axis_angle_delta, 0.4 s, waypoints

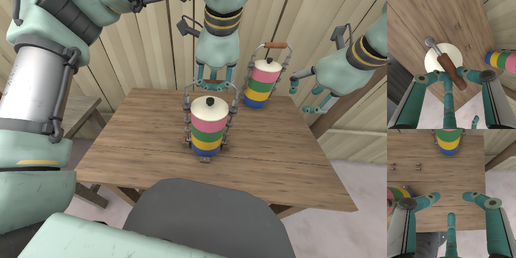R 487 -224 278, 48 0 -88, -36 -91 -20, 51, tips 0 -33 147, 29 17 146, -29 17 146. L 453 36 306, 34 4 -94, 94 7 34, 13, tips 0 19 145, 5 -11 142, -5 -11 141. Base. Head 12 48. Camera 102 15 509, 65 14 -75, 21 -98 0

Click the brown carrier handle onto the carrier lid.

right position: 0.0 0.0 0.0; rotation: -0.93 -0.37 0.07 0.1; gripper: 5.1; thumb: 0.0 0.0 0.0; index: -0.1 0.0 0.0; middle: 0.0 0.0 0.0
left position: 0.0 0.0 0.3; rotation: 0.32 0.94 0.11 0.5; gripper: 2.4; thumb: 0.0 -2.6 -1.5; index: -2.2 1.8 -2.1; middle: 2.2 1.8 -2.0
base: 0.0 0.0 0.0
